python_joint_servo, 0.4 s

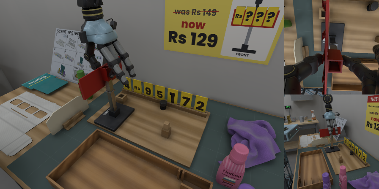R joints -11 16 -16 125 6 39 69, 559 -28 1081, 1 -1 -100, 22 -98 1, 34, tips 0 -30 175, 30 97 176, 0 27 177, -30 108 170. Torso joints 574. Camera 262 -505 1349, 58 58 -57, 68 -73 -5
arm.servo_j([-0.194, 0.271, -0.276, 2.190, 0.101, 0.684, 1.201])
arm.gripper.move(0.034)
arm.move_thumb(0.000, -0.030, 0.175)
arm.move_index(0.030, 0.097, 0.176)
arm.move_middle(0.000, 0.027, 0.177)
arm.move_ring(-0.030, 0.108, 0.170)
torso.move(0.574)

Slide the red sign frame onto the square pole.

arm.servo_j([-0.182, 0.318, -0.264, 2.208, 0.126, 0.620, 1.181])
arm.gripper.move(0.019)
arm.move_thumb(0.000, -0.010, 0.169)
arm.move_index(0.030, 0.096, 0.176)
arm.move_middle(0.000, -0.004, 0.165)
arm.move_ring(-0.030, 0.109, 0.170)
